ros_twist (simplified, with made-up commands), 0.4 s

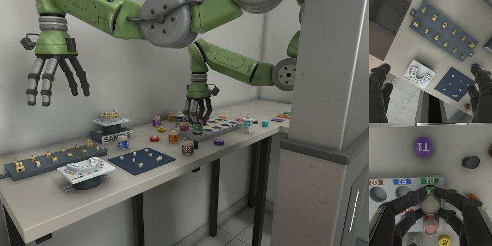R 359 -106 66, 0 0 -100, 0 100 0, 10, tips 19 -13 146, 18 13 146, -18 14 146, -18 -15 145. L 402 352 207, 0 0 -100, 52 -85 0, 126, tips 18 74 147, 18 -74 147, -18 -74 147, -18 74 147. Base. Camera -251 579 304, 68 -69 -26, -71 -71 1

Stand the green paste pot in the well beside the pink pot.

right_twist: {linear: {x: 0.000, y: 0.002, z: -0.057}, angular: {x: 0.00, y: 0.00, z: 0.00}}
right_gripper: {position: 0.000}
right_thumb: {thumb_x: 0.000, thumb_y: 0.000, thumb_z: 0.000}
right_index: {index_x: 0.003, index_y: 0.004, index_z: 0.003}
right_middle: {middle_x: 0.003, middle_y: -0.001, middle_z: -0.002}
right_ring: {ring_x: 0.003, ring_y: -0.001, ring_z: 0.001}
left_twist: {linear: {x: 0.000, y: 0.000, z: 0.000}, angular: {x: 0.00, y: 0.00, z: 0.00}}
left_gripper: {position: 0.126}
left_thumb: {thumb_x: 0.000, thumb_y: 0.000, thumb_z: 0.000}
left_index: {index_x: 0.000, index_y: 0.000, index_z: 0.000}
left_middle: {middle_x: 0.000, middle_y: 0.000, middle_z: 0.000}
left_ring: {ring_x: 0.000, ring_y: 0.000, ring_z: 0.000}
cmd_vel: {linear: {x: 0.000, y: 0.000}, angular: {z: 0.000}}
